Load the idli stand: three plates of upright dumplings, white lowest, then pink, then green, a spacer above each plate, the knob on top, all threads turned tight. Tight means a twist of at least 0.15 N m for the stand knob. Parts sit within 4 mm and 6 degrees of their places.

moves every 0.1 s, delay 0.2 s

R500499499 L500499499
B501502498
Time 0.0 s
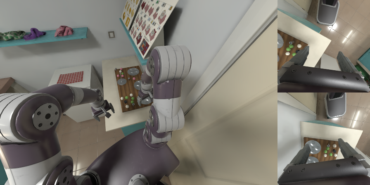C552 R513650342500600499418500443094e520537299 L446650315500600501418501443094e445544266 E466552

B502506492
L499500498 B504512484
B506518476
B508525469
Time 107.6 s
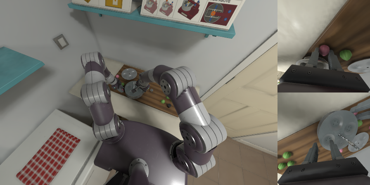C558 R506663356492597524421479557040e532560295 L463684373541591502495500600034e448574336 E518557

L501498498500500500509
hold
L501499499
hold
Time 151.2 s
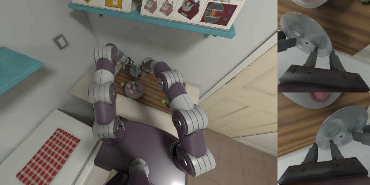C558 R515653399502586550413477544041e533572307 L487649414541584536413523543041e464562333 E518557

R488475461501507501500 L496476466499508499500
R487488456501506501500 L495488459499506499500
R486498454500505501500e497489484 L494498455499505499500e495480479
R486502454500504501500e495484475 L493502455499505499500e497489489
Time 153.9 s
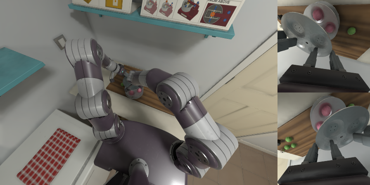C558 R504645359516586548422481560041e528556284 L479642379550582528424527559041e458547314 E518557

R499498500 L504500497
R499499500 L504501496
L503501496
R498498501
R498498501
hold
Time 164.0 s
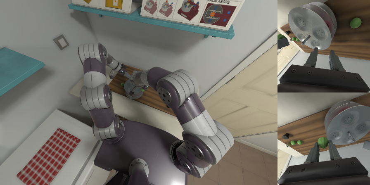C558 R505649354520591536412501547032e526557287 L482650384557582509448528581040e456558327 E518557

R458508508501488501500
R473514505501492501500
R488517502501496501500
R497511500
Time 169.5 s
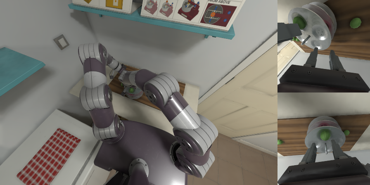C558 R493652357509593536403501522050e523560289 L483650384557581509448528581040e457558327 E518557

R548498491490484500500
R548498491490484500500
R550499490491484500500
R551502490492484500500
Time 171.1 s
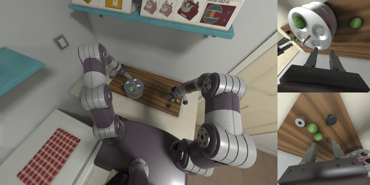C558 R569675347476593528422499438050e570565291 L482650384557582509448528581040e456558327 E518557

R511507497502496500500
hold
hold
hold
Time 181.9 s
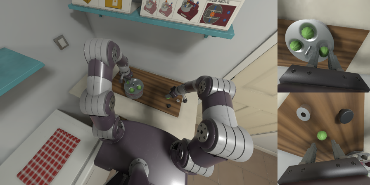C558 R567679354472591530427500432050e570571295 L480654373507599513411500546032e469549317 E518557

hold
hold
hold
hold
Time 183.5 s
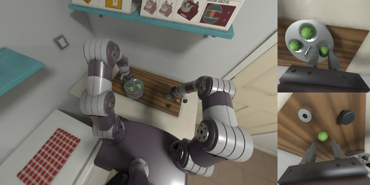C558 R567681355473591530427501432046e571574297 L480655373507599513411500546032e470550318 E518557

R497511501
R498503499500501500497
L499499498
R500498499500500500497
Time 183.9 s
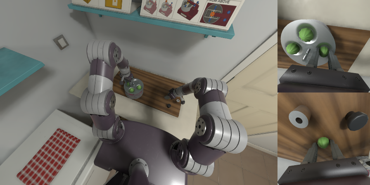C558 R566688355473591530426500432040e570577299 L480659373507599512411500546032e470551319 E518557

hold
hold
R500500499501500500497 L500499499500500500508
hold
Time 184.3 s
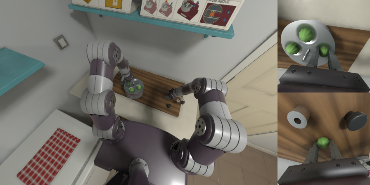C558 R566687356473592530426500432037e571577299 L480659373507599513411500546032e470551319 E518557

R500499499500500500500
hold
hold
hold
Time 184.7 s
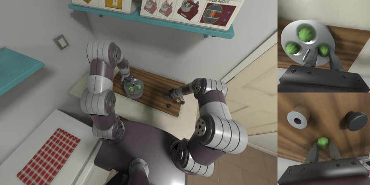C558 R566687356473591530426500432035e571577299 L480659373507599512411500546040e470551319 E518557

R500499499500500500497
R500499499500500500496
R500499499500500500509
R500499499500500500497
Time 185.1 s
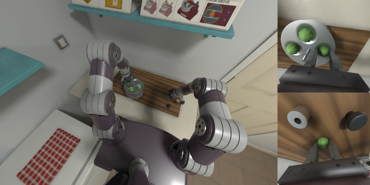C558 R566687356473591530426500432034e571577299 L480659373507599512411500546040e470551319 E518557

hold
hold
R500499499501500500496
R500499499501500500509
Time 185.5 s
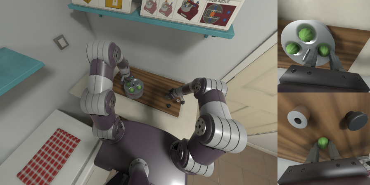C558 R566687356473592530426500432032e571577299 L480659373507599512411500546040e470551319 E518557

R500499499500500500497
R500500499500500500496
R500500499500500500509
R500500499500500500497
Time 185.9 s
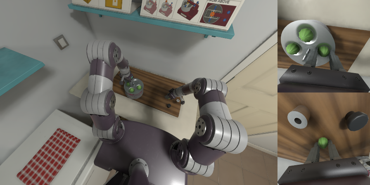C558 R566687356473591530426500432030e571577299 L480659373507599512411500546040e470551319 E518557

R500498499 L500497499
R499488499500500500496 L500488499
R497477499500501500509 L497479500500499500500
R488467502500502500500 L484475503499496501500
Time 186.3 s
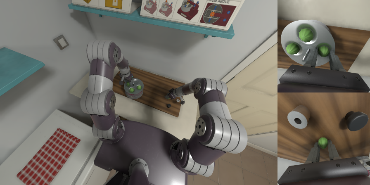C558 R566687356473591530426500432029e570576299 L480658373507599512411500546040e470550318 E518557

R476463506500504500500 L469477505498493501500
R465465511500507500500 L458483509497491501500
R458471514500509501500 L455491509497491501500
R455473516500509501500 L463495508498492501500
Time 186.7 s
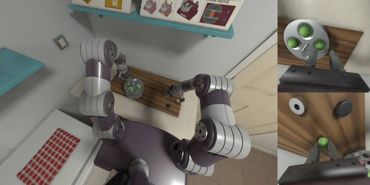C558 R559674358475591532423501436030e563565296 L471649375505599511408500540040e465548316 E518557

R456474515500509501500 L474497505498494501500
R457473514500509501500 L487498501
R457473513500509501500 L496498499500499501500
R456473513500509501500
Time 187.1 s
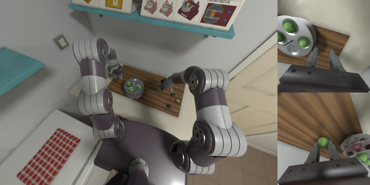C558 R541663364479591535415501447030e553558296 L458647378504600508405501530040e461549318 E518557

R456475514500510501500
R454479515500510501500
R454484516501510501500
R452491516501511501500
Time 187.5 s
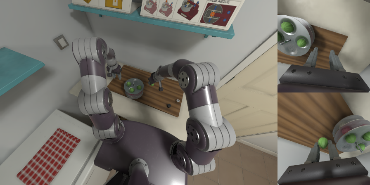C558 R522652371484592537409501459030e542555296 L457647378503600508405501530040e461549318 E518557

R453497516501511501500 L501499499
R458504513500509501500
R466509511500508501500
R479514506
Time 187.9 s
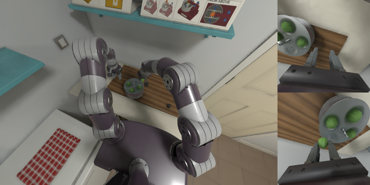C558 R502650378490591539404501473030e531562300 L458647378503600508405500530040e461549318 E518557

R491516502501502501500
R499511499
hold
hold
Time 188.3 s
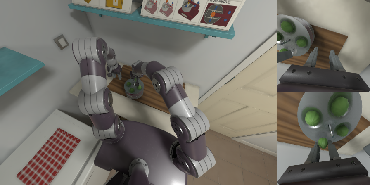C558 R495656380491591540402500478030e526568303 L458647378503600508405501530040e461549318 E518557

hold
hold
hold
hold
hold
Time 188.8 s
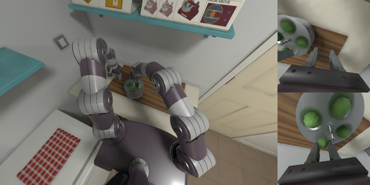C558 R495656380491591540402500478030e526568303 L458647378503600508405501530040e461549318 E518557

hold
R502499498 L502499498
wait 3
R499502499
R499506500
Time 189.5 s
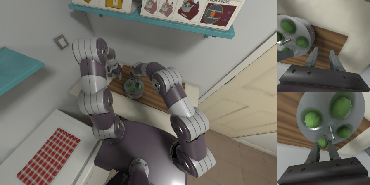C558 R495656380491591540402500478030e527568303 L458647378503600508405501530040e461549318 E518557

R499508500
R500508499
hold
hold
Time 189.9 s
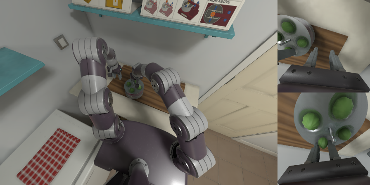C558 R494659381491591540402500478030e526570304 L458647378503600508405501530040e461549318 E518557

hold
R501499499500500500510
R501499499
hold
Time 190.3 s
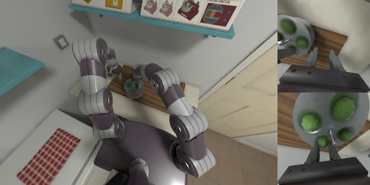C558 R494660381491591540402500478032e526570304 L458647378503600508405501530040e461549318 E518557

hold
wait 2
R501487498
R505476496499499500503
R519474489495496498500
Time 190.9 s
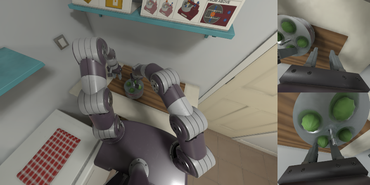C558 R494658380491591540402500478040e526569303 L458647378503600508405501530040e461549318 E518557

R536481482490492496500
R547488477488488495500
R551495475487487496500
R553501474489487496500
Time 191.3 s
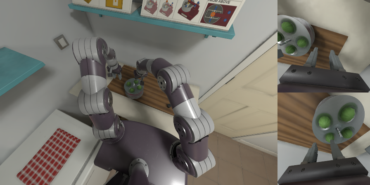C558 R507650375492595529405501468043e534561301 L458647378503600508405501530040e461549318 E518557

R553505475491487497500
R552509476495486499500
R552513477499486501500
R551516478502487503500
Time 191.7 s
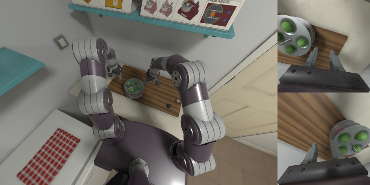C558 R528652365490598515413499450043e545556299 L458647378503600508405501530040e461549318 E518557

R550519479504488504500
R549520479505488505500
R549520479506487505500
R548519480506487504500
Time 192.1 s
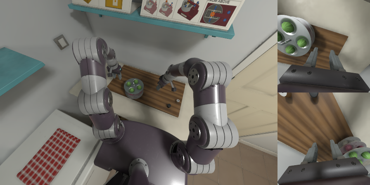C558 R549659357481597518424497435043e558555296 L458647378503600508405501530040e461549318 E518557

R548519480505487504500
R548519479505487504500
R548519479506487504500
R546518479506487504500
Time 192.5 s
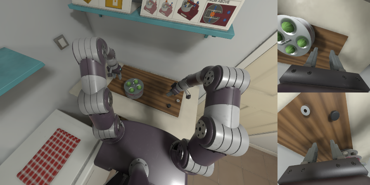C558 R569668349470593521437497422043e572560295 L458647378503600508405501530040e461549318 E518557

R544518481505488504500
R535514485504490503500
R525510488503493502500
R512504493
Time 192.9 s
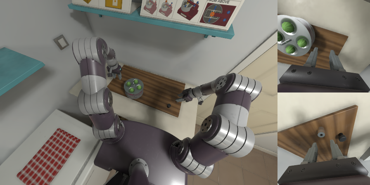C558 R586675341460589522451500413043e587568293 L458647378503600508405500530040e460549318 E518557

R503501497 L499499499
hold
hold
hold
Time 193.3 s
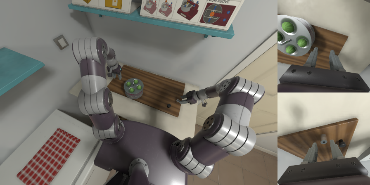C558 R589676340459588522454501411043e589569293 L458647378503600508405500530040e460549318 E518557

hold
R500499499
hold
R499499500
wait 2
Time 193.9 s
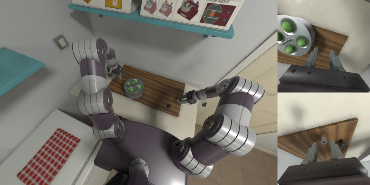C558 R589676340459588522453501412043e589569293 L458647378503600508405500530040e460549318 E518557

hold
R498506500500500500497
R495512502500500500496
R494516502
R495516502500500500497
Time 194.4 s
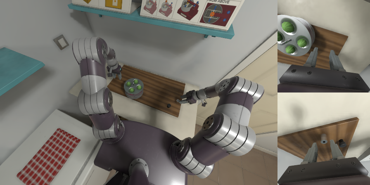C558 R589678341459588522453500411039e589571294 L458647378503600508405500530040e460549318 E518557

R496515502
R496513501500500500497
hold
R499502499
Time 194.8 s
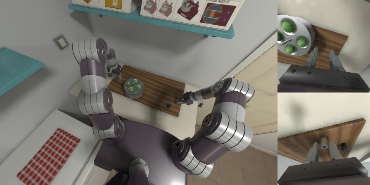C558 R587685342459588522454500411033e589576297 L458647378503600508405500530040e460549318 E518557

hold
hold
hold
R500499499500500500492
hold
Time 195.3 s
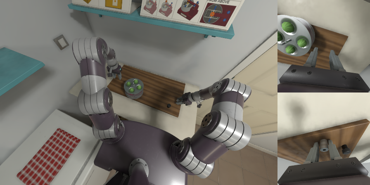C558 R586686342459588522454500411033e589577297 L458647378503600508405500530040e460549318 E518557

hold
R500499499501500500492
hold
hold
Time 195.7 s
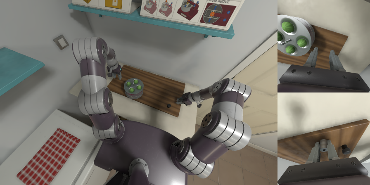C558 R586686342459588522453500411025e590577297 L458647378503600508405500530040e460549318 E518557

hold
hold
R499487499 L503498496501496500500
R496475500 L508496492501492500500
R484467503 L512494488502488500500
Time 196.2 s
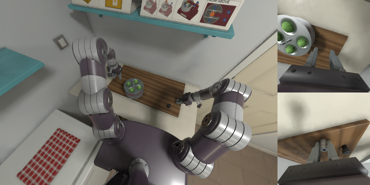C558 R586685342459588522453501412025e589575296 L458647378503600508404500528040e461548317 E518557

R470466506 L515494485503486500500
R459471510 L516498485503485500500
R452477512 L516503485502485499500
R449481513 L513506488501488499500
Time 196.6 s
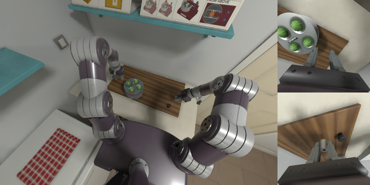C558 R575672345459589522453501412025e580565294 L464645373500599513400499509040e464545312 E518557

R448481513 L509506491501492499500
R448481513 L505503495501496500500
R448480513 L502500498500498500500
R448480512 L500499499
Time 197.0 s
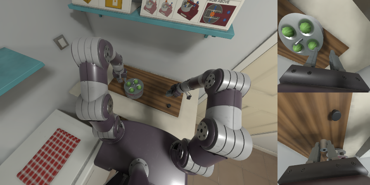C558 R554664350460589522453501412025e567559294 L468647369499599514400500496040e466544310 E518557

R449480512
R449481512
R449481513
R449480513
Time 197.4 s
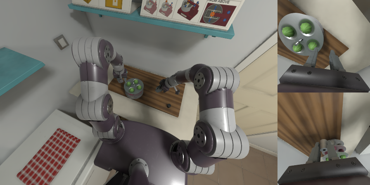C558 R533656356460589522453501412025e556556293 L468647369499599514400500495040e466544310 E518557

R449480513
R449481512
R449480512
R451481512
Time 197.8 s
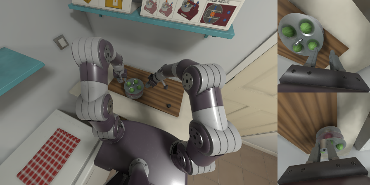C558 R512649361460589522453501411025e546555294 L468647369499599514400500495040e466544310 E518557

R455484511
R467493508
R480501505
R492503502
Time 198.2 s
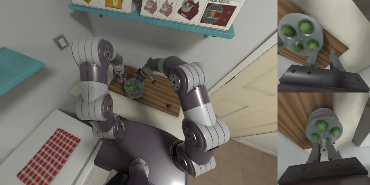C558 R494643366460589522454501411025e537557296 L468648369500599514400500495040e467544310 E518557

R498501500500500501500
hold
hold
hold
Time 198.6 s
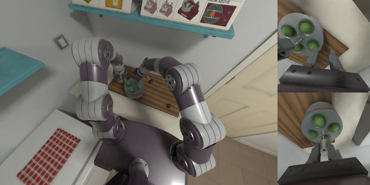C558 R491644367459589522454500411025e536558297 L468647369500599514400500495040e467544310 E518557

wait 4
R502499498
hold
hold
hold
R499499499
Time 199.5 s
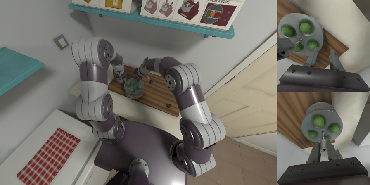C558 R492644367459589522454500411025e536558297 L468647369500599514400500495040e466544310 E518557

R497500500
hold
hold
hold
hold
